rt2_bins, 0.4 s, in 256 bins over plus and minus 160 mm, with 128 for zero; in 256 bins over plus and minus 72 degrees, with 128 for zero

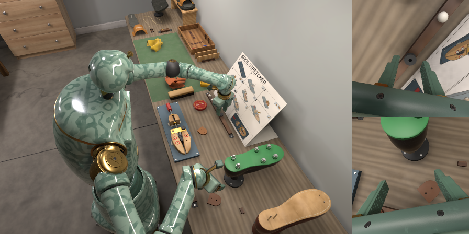R 474 -246 120, 50 29 -82, 50 -87 0, 84. L 632 169 50, 1 0 -100, 87 50 1, 39. Base. Camera 292 -664 1015, 7 66 -75, 99 -15 -4

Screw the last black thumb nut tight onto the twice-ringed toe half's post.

0 128 128 128 128 128 128 60 128 127 114 128 128 128 164 128 128 128
